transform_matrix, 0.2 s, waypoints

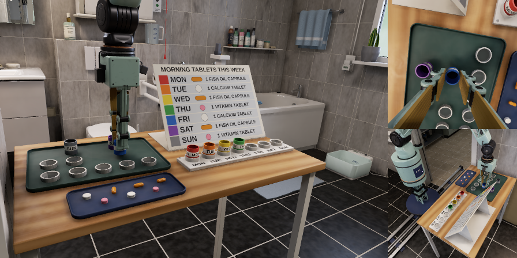R 838 125 61, 0 0 -100, -100 1 0, 34. Camera 52 356 356, 81 -50 -30, -51 -86 6
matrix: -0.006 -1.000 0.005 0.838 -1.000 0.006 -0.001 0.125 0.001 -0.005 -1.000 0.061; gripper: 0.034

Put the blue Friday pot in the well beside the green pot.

matrix: -0.006 -1.000 0.003 0.832 -1.000 0.006 -0.001 0.106 0.001 -0.003 -1.000 0.095; gripper: 0.026
